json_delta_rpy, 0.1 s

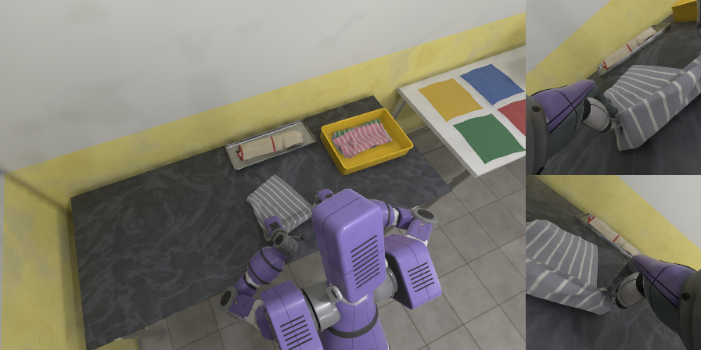R 437 -178 89, 12 0 -99, 99 0 12, 0, tips 16 44 123, 22 56 126, 4 54 125, -12 49 122. L 409 64 88, 12 0 -99, -99 0 -12, 0, tips 16 -39 125, 22 -52 126, 4 -48 126, -13 -47 122. Base. Camera 49 266 1308, 45 -19 -87, -38 -92 0

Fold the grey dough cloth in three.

{"right": {"position": {"x": 13.1, "y": 0.4, "z": 13.8}, "rotation": {"roll": 0.2, "pitch": -1.1, "yaw": 0.0}}, "left": {"position": {"x": 14.7, "y": 0.2, "z": 13.1}, "rotation": {"roll": -0.1, "pitch": -0.9, "yaw": 0.0}}}
